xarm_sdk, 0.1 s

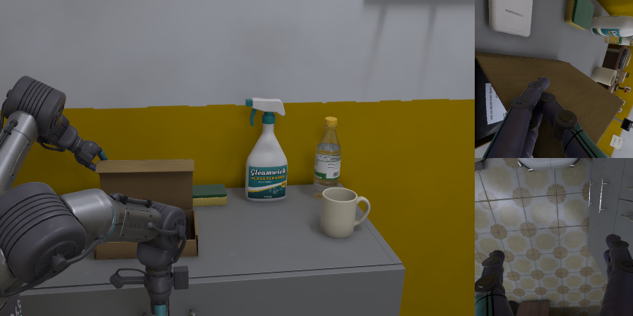R 326 4 110, 0 0 -100, 0 100 0, 83, tips 0 -50 96, 8 49 97, -8 49 97. L 245 532 148, 72 14 -68, 68 7 73, 0, tips 0 -14 94, 8 -10 103, -8 -12 104. Camera 306 -779 685, 15 92 -36, 99 -16 2
right.set_servo_cartesian([325.7, 3.9, 110.0, -180.0, 0.1, -180.0])
right.set_gripper_position(850)
right.move_thumb(0.0, -49.8, 96.1)
right.move_index(7.6, 49.0, 96.9)
right.move_middle(-7.6, 49.0, 96.9)
left.set_servo_cartesian([245.1, 532.1, 148.5, 132.8, -2.5, 98.6])
left.set_gripper_position(0)
left.move_thumb(0.0, -14.0, 94.3)
left.move_index(7.6, -9.7, 102.8)
left.move_middle(-7.6, -12.2, 103.8)

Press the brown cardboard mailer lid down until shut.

right.set_servo_cartesian([325.7, 3.9, 110.2, -180.0, 0.1, -180.0])
left.set_servo_cartesian([245.5, 512.6, 142.7, 137.9, -6.5, 92.2])
left.move_thumb(0.0, -20.8, 89.2)
left.move_index(7.6, -7.8, 102.7)
left.move_middle(-7.6, -7.7, 101.9)
